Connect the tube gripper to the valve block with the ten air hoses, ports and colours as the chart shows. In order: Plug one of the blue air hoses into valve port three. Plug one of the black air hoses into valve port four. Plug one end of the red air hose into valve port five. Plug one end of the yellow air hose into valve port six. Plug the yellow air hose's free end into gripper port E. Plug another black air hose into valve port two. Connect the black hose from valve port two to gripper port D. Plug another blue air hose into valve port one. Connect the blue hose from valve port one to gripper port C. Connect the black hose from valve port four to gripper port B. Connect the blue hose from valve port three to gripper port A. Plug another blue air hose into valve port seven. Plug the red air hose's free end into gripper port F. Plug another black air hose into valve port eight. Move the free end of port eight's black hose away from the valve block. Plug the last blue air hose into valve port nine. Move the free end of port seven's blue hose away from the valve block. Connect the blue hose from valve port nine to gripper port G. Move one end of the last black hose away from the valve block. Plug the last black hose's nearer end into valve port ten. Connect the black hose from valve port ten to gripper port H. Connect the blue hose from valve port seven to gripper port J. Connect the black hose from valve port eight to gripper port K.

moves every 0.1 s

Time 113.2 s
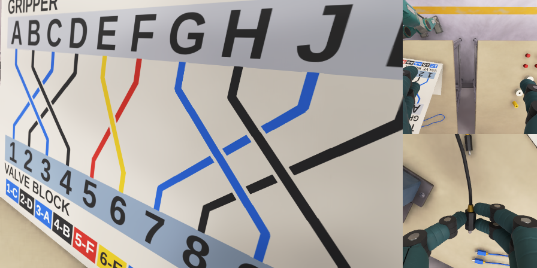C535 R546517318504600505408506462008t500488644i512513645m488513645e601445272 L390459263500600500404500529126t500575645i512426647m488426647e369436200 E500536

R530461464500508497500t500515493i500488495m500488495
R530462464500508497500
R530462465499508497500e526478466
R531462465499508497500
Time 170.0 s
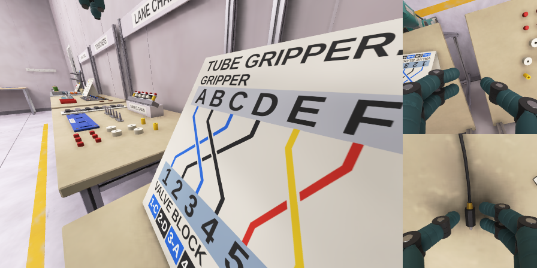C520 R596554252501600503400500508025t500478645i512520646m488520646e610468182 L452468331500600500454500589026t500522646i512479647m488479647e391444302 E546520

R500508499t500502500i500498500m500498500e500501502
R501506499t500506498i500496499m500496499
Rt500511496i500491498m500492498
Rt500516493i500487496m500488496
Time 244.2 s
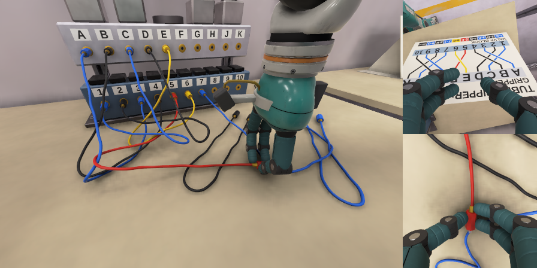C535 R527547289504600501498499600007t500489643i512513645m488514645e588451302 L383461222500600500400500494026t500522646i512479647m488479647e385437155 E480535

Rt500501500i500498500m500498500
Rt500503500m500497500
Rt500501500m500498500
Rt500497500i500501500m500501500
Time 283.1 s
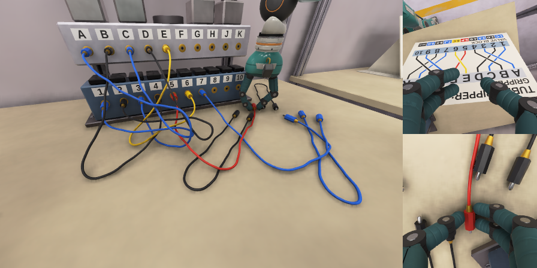C535 R541547349501600504401500516010t500486644i512513645m488513646e594460302 L383461222500600500400500494026t500522646i512479647m488479647e385437155 E480535

Rt500517492i500486495m500486494
Rt500517492
Rm500487495
hold
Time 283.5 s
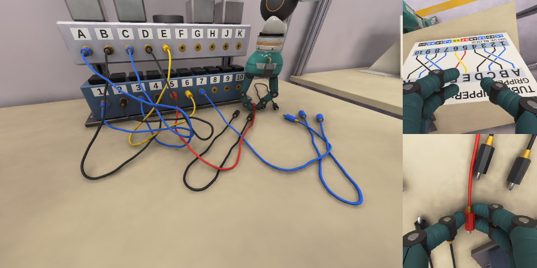C535 R541547349500600504401500516008t500487644i512511645m488512646e594460302 L383460222500600500400500494026t500522646i512479647m488479647e385437155 E480535

hold
R500500501
hold
R500501500
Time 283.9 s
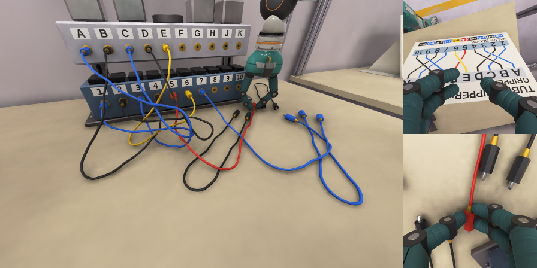C535 R541547349501600504401500516007t500487644i512511645m488511646e594460302 L383460222500600500400500494026t500522646i512479647m488479647e385437155 E480535

hold
hold
Rt500512494i500491496m500490496
Rt500504498i500498499m500498498
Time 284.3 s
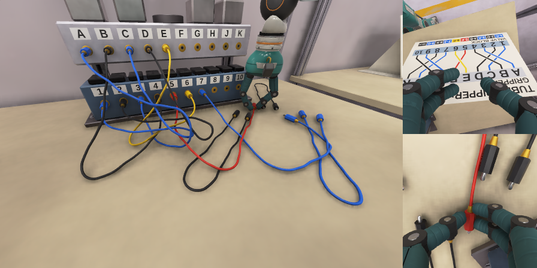C535 R541547349500600504401500516007t500487644i512511645m488512646e594460302 L383460222500600500400500494026t500522646i512479647m488479647e385437155 E480535

Rt500495501i500505501m500505501
Rt500493502i500507501m500506501
Rt500493502i500507501m500506501
Rt500496501i500507501
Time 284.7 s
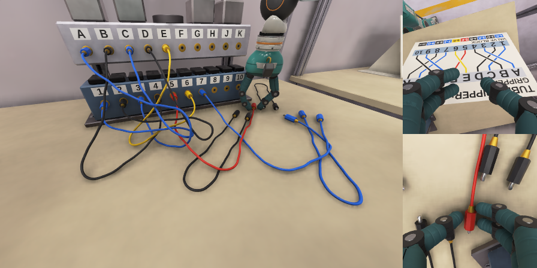C535 R541547349500600504401500516018t500482645i512517646m488518646e594460302 L383460222500600500400500494026t500522646i512479647m488479647e385437155 E480535

Rt500497501m500501500
Rt500497501i500505501m500501500
R501500501t500496500
R502497502499500500500t500495500i500505501m500502500
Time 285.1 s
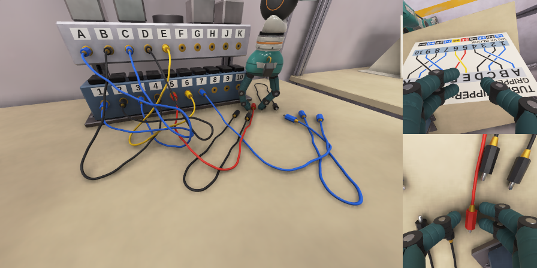C535 R542546349501600503401500516024t500479645i512521646m488519647e594460302 L383460222500600500400500494026t500522646i512479647m488479647e385437155 E480535

R502488503t500496500i500505501
R501479505498500500500t500498500i500502500m500502500
R500479505t500501500i500499500
R500485504498500500500t500501500
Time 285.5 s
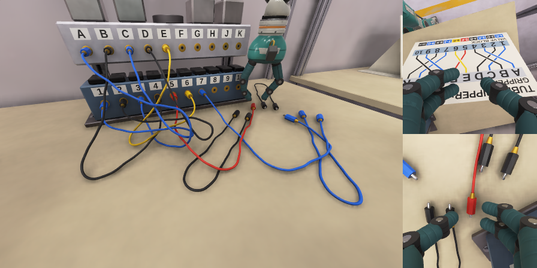C535 R542538351500600501401500516028t500477645i512523647m488521647e594458301 L383460222500600500400500494026t500522646i512479647m488479647e385437155 E480535

R500492502m500501500
R500497501
hold
hold
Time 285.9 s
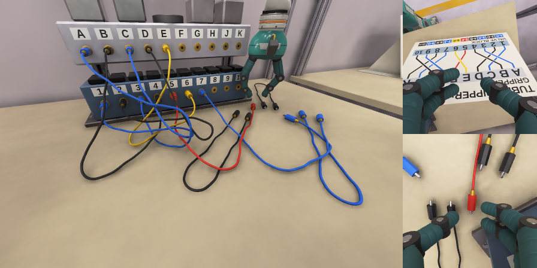C535 R542537351500600500401501516027t500477645i512522647m488522647e594457301 L383460222500600500400500494026t500522646i512479647m488479647e385437155 E480535

hold
hold
hold
hold
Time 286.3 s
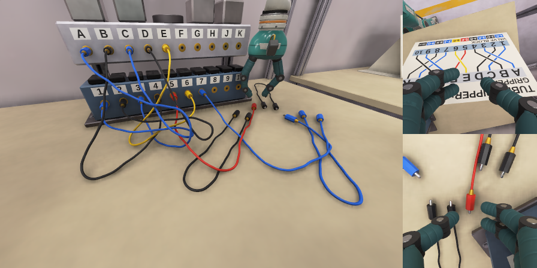C535 R542537351501600500401501516027t500477645i512522647m488522647e594457301 L383460222500600500400500494026t500522646i512479647m488479647e385437155 E480535

R499504499500503497500
R498508497500505493500i500499500m500499500
R497514495499508489500t500502499i500498499m500498499
R497518495499509486500t500503500i500496500m500497500
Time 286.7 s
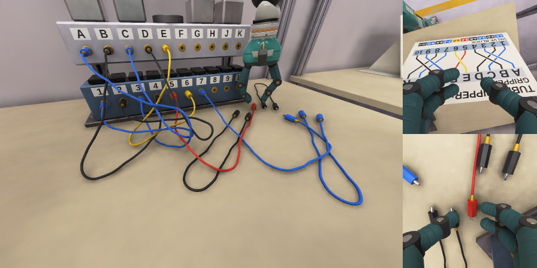C535 R542542349513599499404513525025t500478645i512521646m488521646e589458303 L383460222500600500400500494026t500522646i512479647m488479647e385437155 E480535

R497519496499506490500t500502500i500498500m500499500
R498516499500503496500t500501500i500499500m500499500e487506504
R500509500t500504500i500495500m500495500
R501504499500500499500
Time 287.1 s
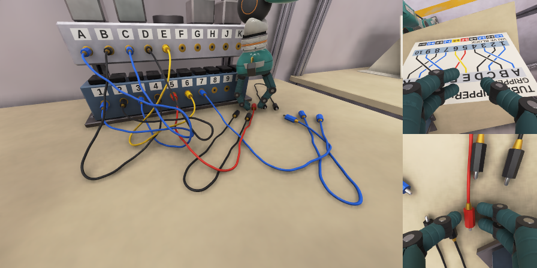C535 R541546349519598498406519529018t500482645i512516646m488517646e583461305 L383460222500600500400500494026t500522646i512479647m488479647e385437155 E480535

Rt500504501i500497501
Rt500504500i500497501m500496500
Rt500505500i500497501m500496501
Rt500501500i500502501
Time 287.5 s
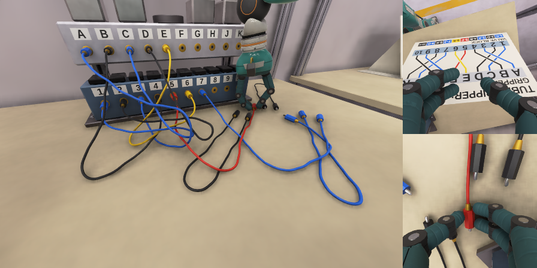C535 R541546349520598498406519529010t500485646i512512646m488512647e582461305 L383461222500600500400500494026t500522646i512479647m488479647e385437155 E480535

Rt500501499i500501500m500501500
Rt500503499i500499500m500500499
Ri500499500
hold
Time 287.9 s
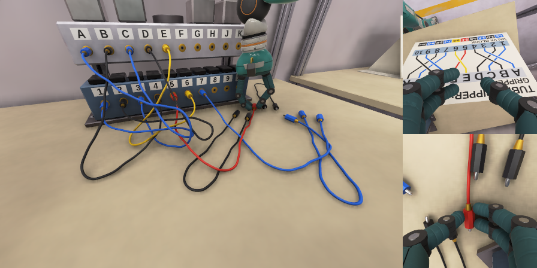C535 R541546349520598498406519529010t500485646i512512646m488513646e582461305 L383460222500600500400500494026t500522646i512479647m488479647e385437155 E480535

hold
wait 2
R502504500500500502500
R505507499503500511500
R507510498506499518500
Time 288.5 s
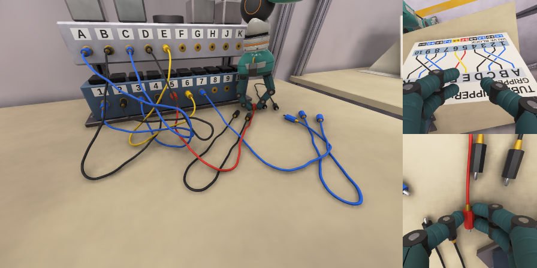C535 R541547349513599500405512530010t500485646i512511645m488512646e587461304 L383461222500600500400500494026t500522646i512479647m488479647e385437155 E480535

R506510498504499514500
hold
R502510499
hold
